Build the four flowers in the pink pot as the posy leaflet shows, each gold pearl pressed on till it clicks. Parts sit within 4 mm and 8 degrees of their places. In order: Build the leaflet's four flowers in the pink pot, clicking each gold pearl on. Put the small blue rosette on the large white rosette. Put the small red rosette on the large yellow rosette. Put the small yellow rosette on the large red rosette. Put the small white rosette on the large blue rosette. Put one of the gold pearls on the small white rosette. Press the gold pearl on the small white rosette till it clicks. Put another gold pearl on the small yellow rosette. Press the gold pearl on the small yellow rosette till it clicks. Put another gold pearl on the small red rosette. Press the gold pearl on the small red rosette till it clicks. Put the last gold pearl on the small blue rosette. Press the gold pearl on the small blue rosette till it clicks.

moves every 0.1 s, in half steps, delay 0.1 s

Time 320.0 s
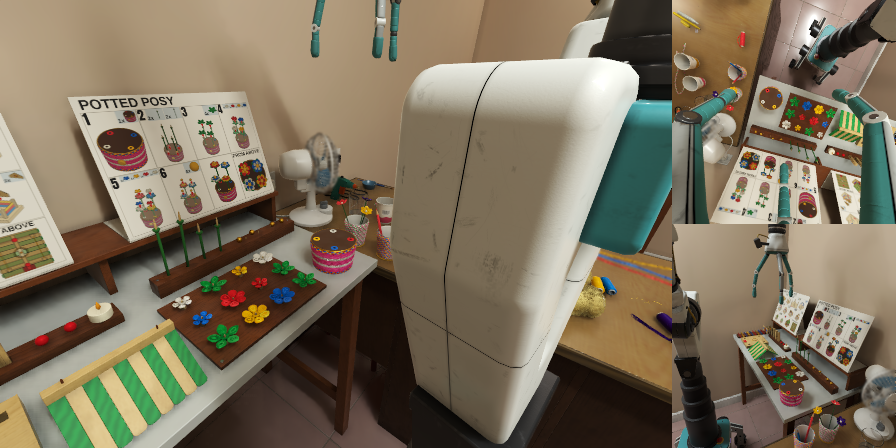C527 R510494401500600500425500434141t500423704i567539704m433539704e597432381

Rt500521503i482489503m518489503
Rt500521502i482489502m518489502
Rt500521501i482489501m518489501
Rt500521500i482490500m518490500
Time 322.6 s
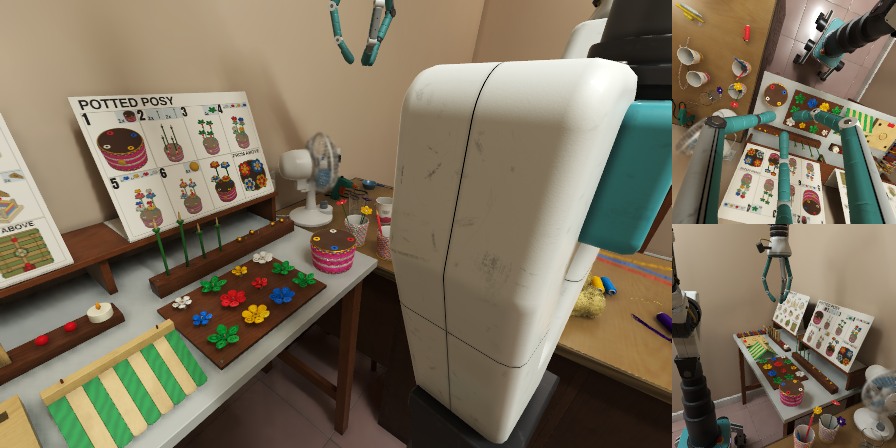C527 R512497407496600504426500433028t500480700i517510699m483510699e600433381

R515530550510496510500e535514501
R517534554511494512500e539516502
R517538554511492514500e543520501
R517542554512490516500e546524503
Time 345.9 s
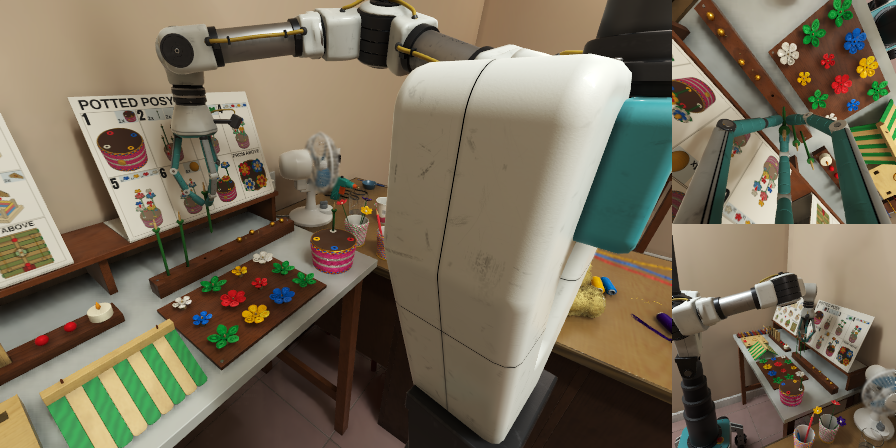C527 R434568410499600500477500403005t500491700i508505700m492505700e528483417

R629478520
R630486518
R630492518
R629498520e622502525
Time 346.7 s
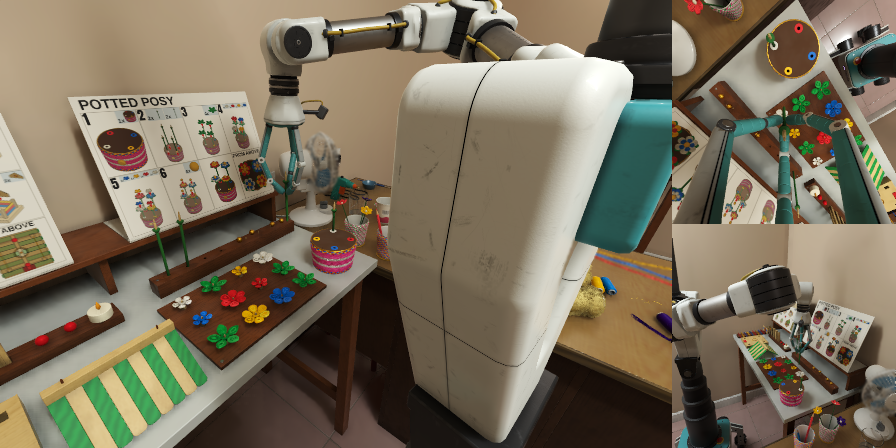C527 R476565418499600501476500403005t500491700i508505700m492505700e567480427

R575540509
R542532504
hold
hold
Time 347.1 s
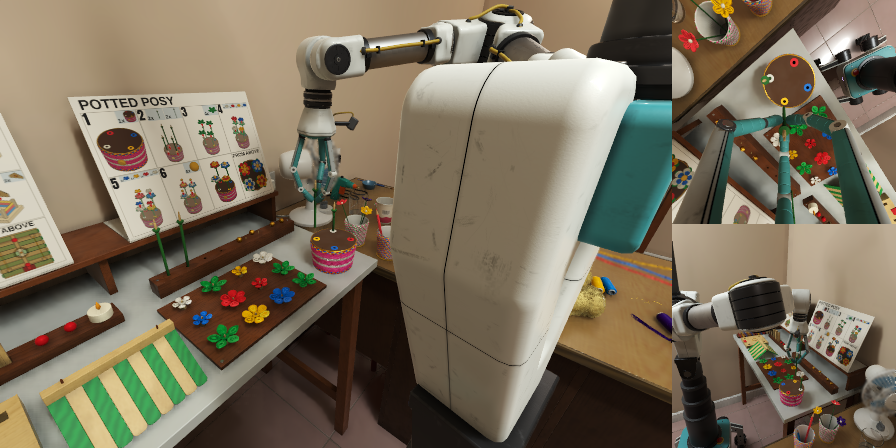C527 R491571420499600500475500403005t500491700i508505700m492505700e582485428

hold
hold
R502508498
R502518500498500500500
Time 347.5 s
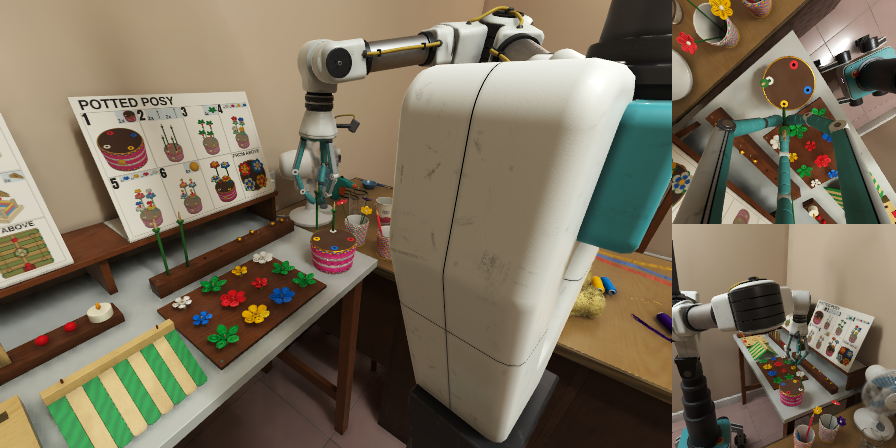C527 R491572420499600500475500403005t500491700i508505700m492505700e582485428

R502526500
R502526498
R501522496
R499520496e502506502
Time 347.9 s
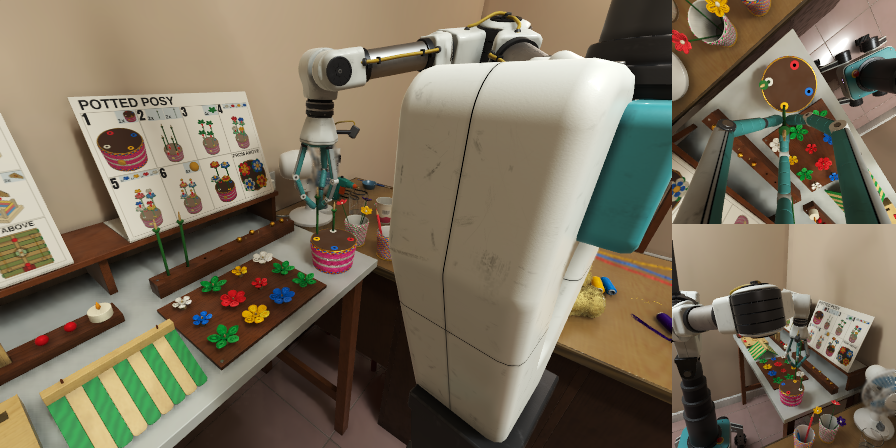C527 R491576420499600499475499403005t500491700i508505700m492505700e582488429

R500520498
R500524498
R499536496
R499544496
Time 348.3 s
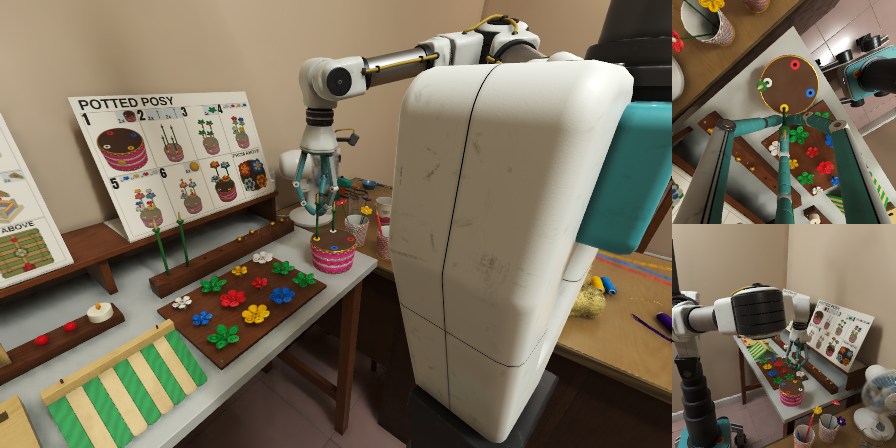C527 R491580420499600499475499403005t500491700i508505700m492505700e581489429

R500546498
R500538498
R500524498
hold
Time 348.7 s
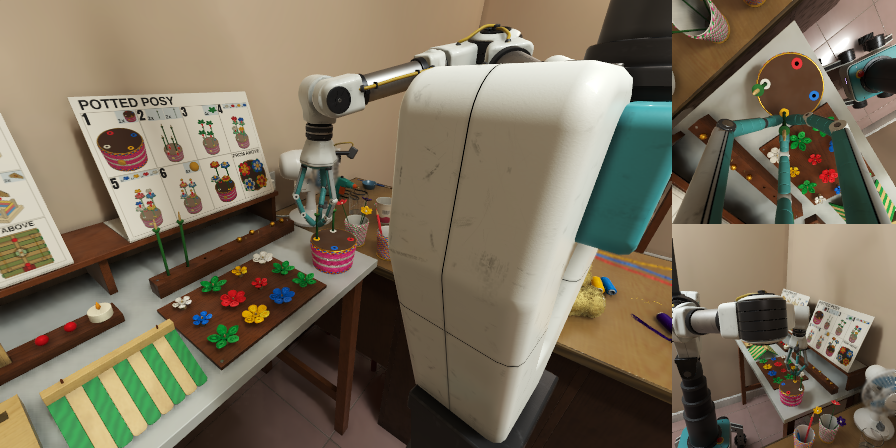C527 R491588420499600499475499403005t500491700i508505700m492505700e580493430

hold
hold
R501498496
hold
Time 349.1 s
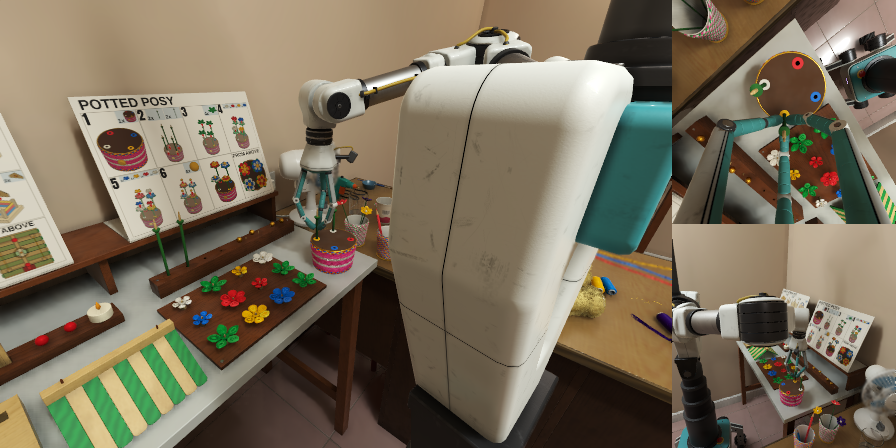C527 R491589421499600499475499403005t500491700i508505700m492505700e580493430

Rt500492499i509505499m491505499
hold
Rt500491500i508504500m492504500
Rt500495500
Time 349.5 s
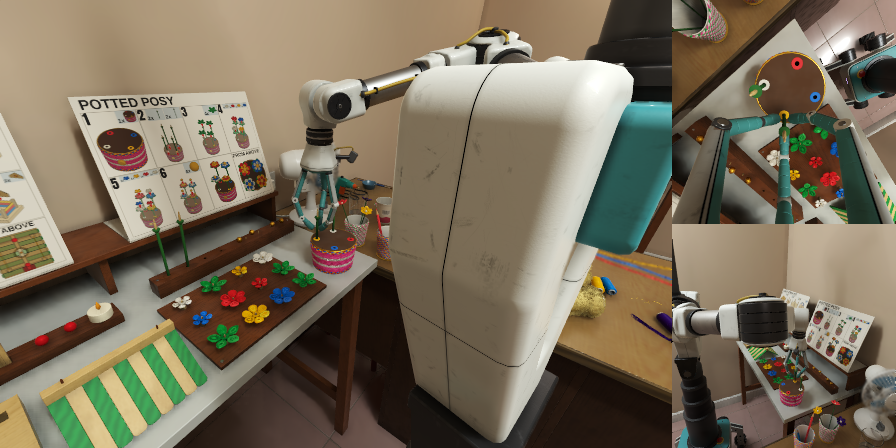C527 R491589420499600499475499403022t500484699i515509699m485509699e580493430

hold
hold
hold
hold
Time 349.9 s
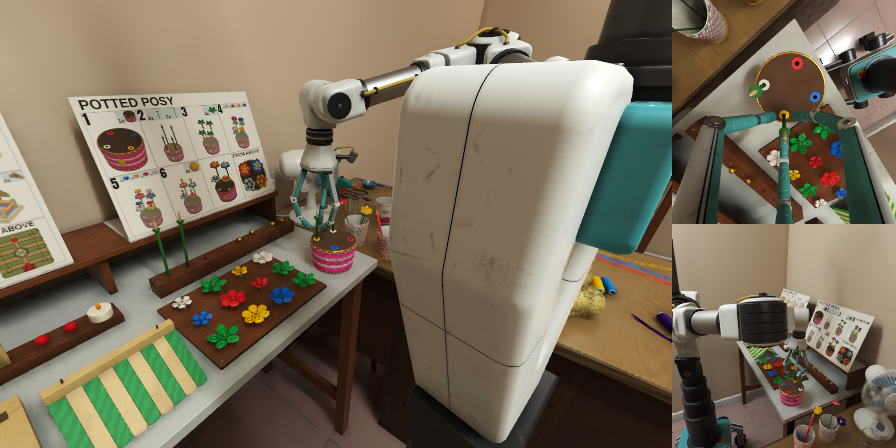C527 R491589420499600499475499403026t500480699i517510700m483510700e580493430

hold
hold
hold
hold
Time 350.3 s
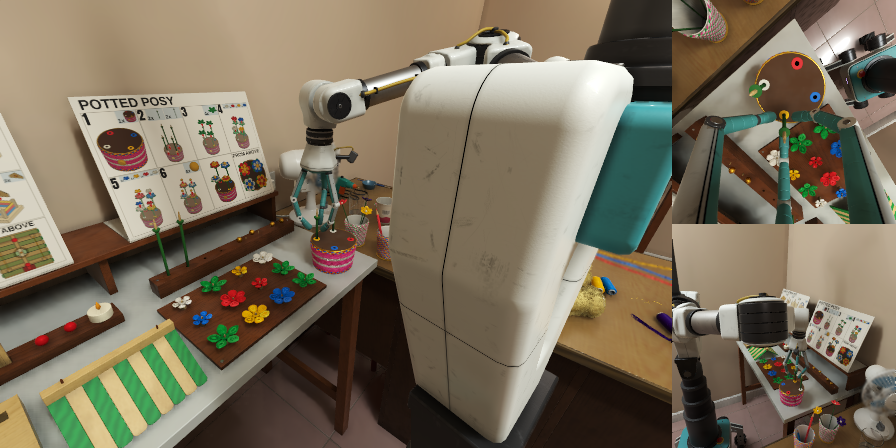C527 R491589420499600499475499403026t500480699i517510700m483510700e580493430

R500458498e507480494
R495420497e508464490
R476390491500504502500e493450487
R453390481500508500500e467450489
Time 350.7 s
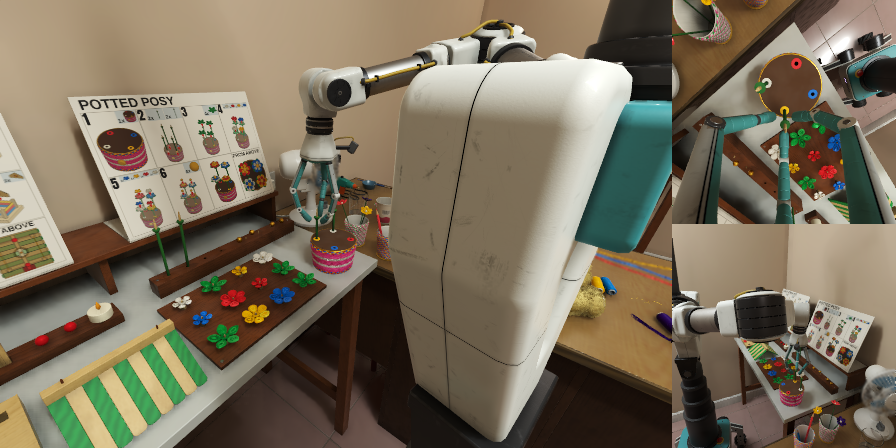C527 R490579420499600499475499403027t500480699i517510700m483510700e581488429

R421406474500514500500e428450489
R395426467500520498500e399454486
R380442462500526498500e382460482
R371452460500530500500e372468476
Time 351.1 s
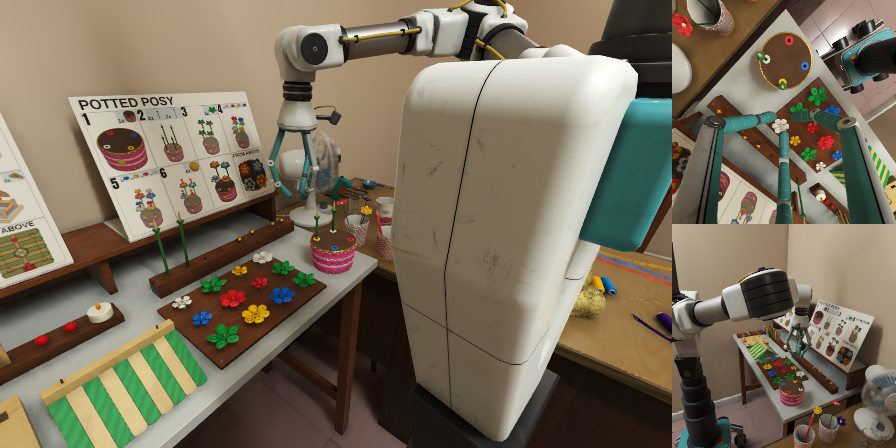C527 R474565416499600499464499407027t500480699i517510700m483510700e565479426

R369462458500534500500e375474469
R369470458502538500500e374482463
R369478460502540500500e372490457
R367486459502538502500e371498451
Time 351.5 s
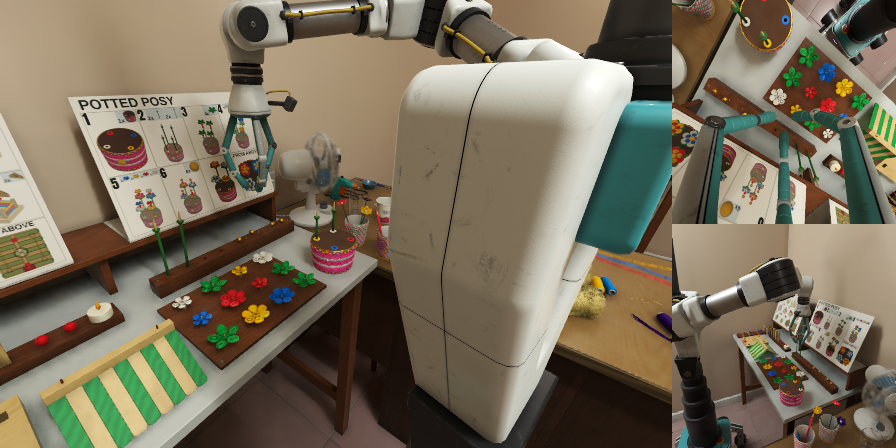C527 R452559409500600500445500417027t500480699i517510700m483510700e542475420

R367498459500536502500e374508447
R369512458500530502500e375518440
R376534463500526502500
R387554467500520502500
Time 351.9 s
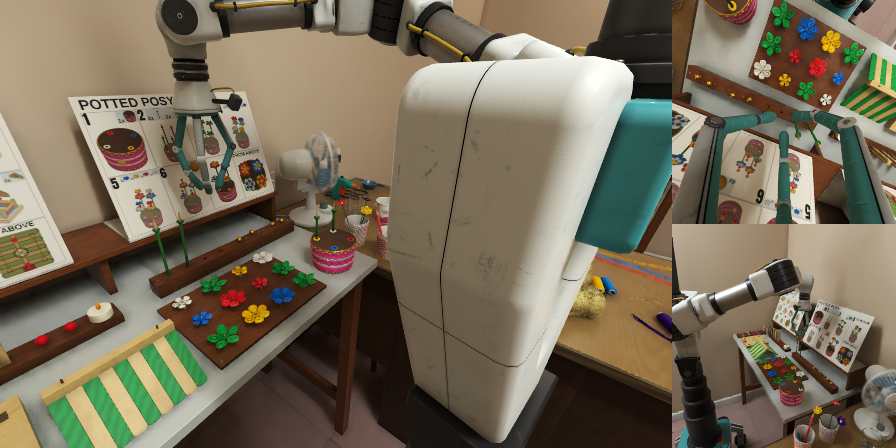C527 R431560404501600500431500428027t500480699i517510700m483510700e525476412

R417570475500514502500
R450574484
R480554492
hold
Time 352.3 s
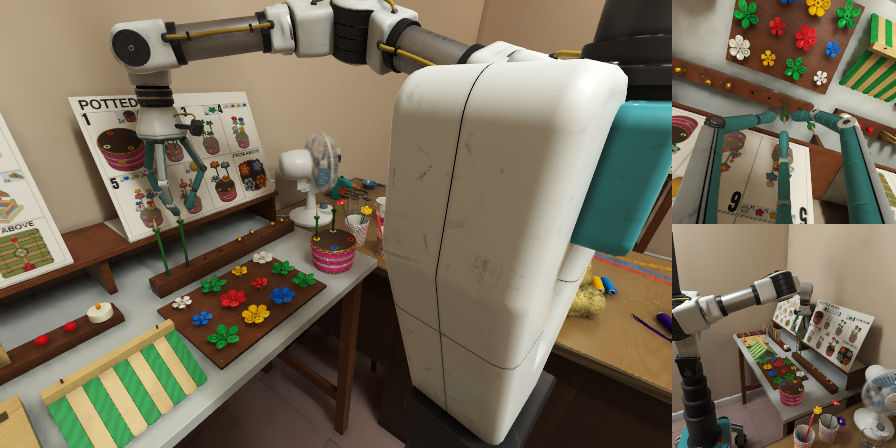C527 R417573400501600500425500433027t500480699i517510700m483510700e508486405

R499506496
hold
hold
R499516496e493504495
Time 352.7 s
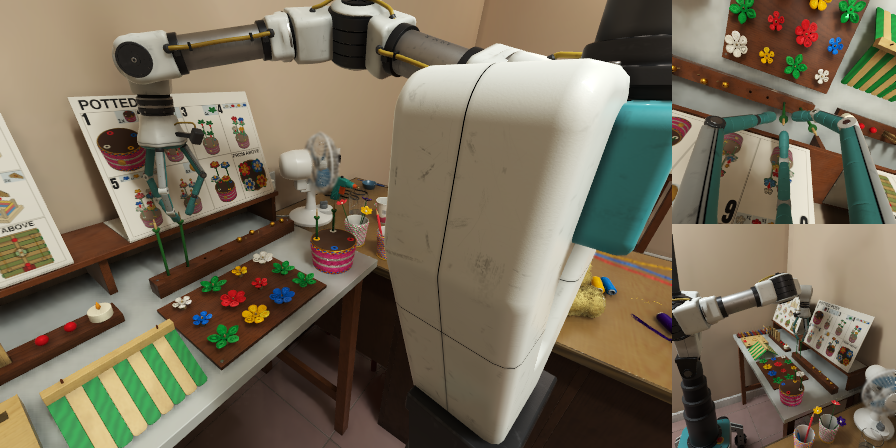C527 R417574400500600500426500433027t500480699i517510700m483510700e509487405

R500534498
R500544498
R500540498
R499532496
